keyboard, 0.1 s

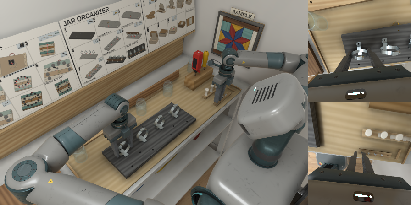R 344 829 918, -3 100 -2, 73 3 69, 20. L -132 814 582, 0 100 0, 72 0 70, 63. Base. Camera 887, 0 68 73, 100 0 0

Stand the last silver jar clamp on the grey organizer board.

R> d1 r4 w3 i1 L> r2 z14
